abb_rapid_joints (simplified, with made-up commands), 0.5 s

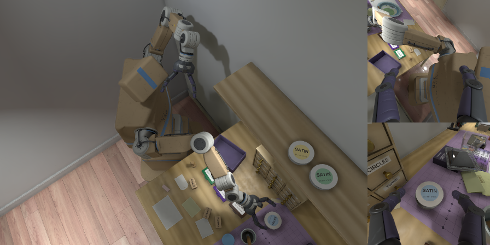R joints 110 -4 119 80 29 -24 -50, 624 -568 84, 73 -37 -57, -44 -90 2, 100, tips 0 -58 146, 0 58 146. L joints 154 8 -98 74 -8 74 -114, 236 -86 464, -30 -64 -71, -94 6 34, 126, tips 0 75 146, 0 -74 147. Torso joints 325. Camera 446 -732 1518, -16 42 -89, 99 3 -16
T_ROB_R: MoveAbsJ [110.2,-4.2,119.4,80.3,29.0,-24.0,-49.6], v10, fine, tool0;
T_ROB_R: g_MoveTo 99.8;
T_ROB_R: Set_thumb [0.0,-58.4,146.1];
T_ROB_R: Set_index [0.0,58.0,146.3];
T_ROB_L: MoveAbsJ [154.5,8.4,-97.7,73.7,-7.8,73.7,-113.9], v10, fine, tool0;
T_ROB_L: g_MoveTo 126.1;
T_ROB_L: Set_thumb [0.0,74.6,146.0];
T_ROB_L: Set_index [0.0,-74.1,146.5];
Set_torso [325.4];

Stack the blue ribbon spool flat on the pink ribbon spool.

T_ROB_R: MoveAbsJ [119.9,-13.4,116.9,100.3,36.8,-27.7,-58.0], v200, fine, tool0;
T_ROB_R: g_MoveTo 100.0;
T_ROB_R: Set_thumb [0.0,-58.9,145.9];
T_ROB_R: Set_index [0.0,57.6,146.4];
T_ROB_L: MoveAbsJ [154.6,8.1,-97.7,73.1,-7.9,74.1,-113.8], v10, fine, tool0;
Set_torso [323.8];
